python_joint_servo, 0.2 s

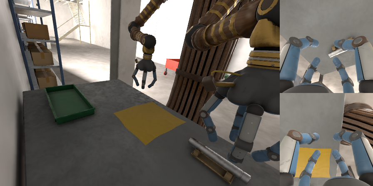R joints 69 46 -134 117 31 -83 -64, 370 -137 902, 0 0 -100, -70 71 0, 61, tips 0 -40 179, 40 0 179, 0 40 179, -40 0 179. L joints -35 33 79 96 -35 -96 53, 607 454 996, 3 9 -100, 23 -97 -8, 66, tips 0 43 178, 43 0 179, 0 -42 179, -42 0 179. Torso joints 628. Base. Camera 939 468 1199, -61 -68 -40, -77 63 11
right.servo_j([1.212, 0.796, -2.345, 2.049, 0.537, -1.451, -1.115])
right.gripper.move(0.061)
right.move_thumb(0.000, -0.040, 0.179)
right.move_index(0.040, 0.000, 0.179)
right.move_middle(0.000, 0.040, 0.179)
right.move_ring(-0.040, 0.000, 0.179)
left.servo_j([-0.610, 0.580, 1.387, 1.677, -0.614, -1.670, 0.931])
left.gripper.move(0.066)
left.move_thumb(0.000, 0.043, 0.178)
left.move_index(0.043, 0.000, 0.179)
left.move_middle(0.000, -0.042, 0.179)
left.move_ring(-0.042, 0.000, 0.179)
torso.move(0.628)
base.move(0.000, 0.000, 0.000)

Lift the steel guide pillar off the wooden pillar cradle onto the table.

right.move_thumb(0.000, -0.041, 0.179)
left.servo_j([-0.565, 0.496, 1.319, 1.657, -0.530, -1.661, 1.051])
left.move_index(0.042, 0.000, 0.179)
left.move_middle(0.000, -0.043, 0.179)
left.move_ring(-0.043, 0.000, 0.179)
